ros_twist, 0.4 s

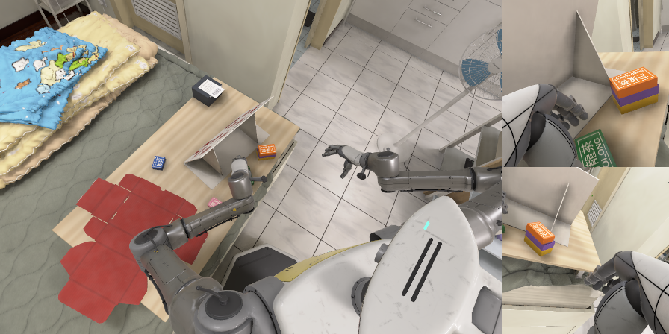R 428 -369 261, 3 13 -99, 99 15 5, 104, tips 9 -10 133, 25 111 135, 6 113 135, -11 113 131. L 539 -14 182, 1 -30 -95, -100 6 -3, 92, tips 10 3 133, 25 -106 136, 6 -105 135, -11 -106 131. Base. Camera 172 216 1140, 36 -24 -90, -35 -93 11

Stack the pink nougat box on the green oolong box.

right_twist: {linear: {x: -0.001, y: 0.001, z: 0.001}, angular: {x: 0.00, y: 0.00, z: 0.00}}
right_gripper: {position: 0.104}
right_thumb: {thumb_x: 0.000, thumb_y: 0.000, thumb_z: 0.000}
right_index: {index_x: 0.000, index_y: 0.000, index_z: 0.000}
right_middle: {middle_x: 0.000, middle_y: 0.000, middle_z: 0.000}
right_ring: {ring_x: 0.000, ring_y: 0.000, ring_z: 0.000}
left_twist: {linear: {x: -0.107, y: 0.201, z: 0.067}, angular: {x: 0.22, y: 0.05, z: 0.89}}
left_gripper: {position: 0.102}
left_thumb: {thumb_x: 0.000, thumb_y: 0.005, thumb_z: 0.000}
left_index: {index_x: 0.000, index_y: -0.004, index_z: -0.001}
left_middle: {middle_x: 0.000, middle_y: -0.003, middle_z: -0.001}
left_ring: {ring_x: 0.000, ring_y: -0.004, ring_z: 0.000}
cmd_vel: {linear: {x: 0.000, y: 0.000}, angular: {z: 0.000}}
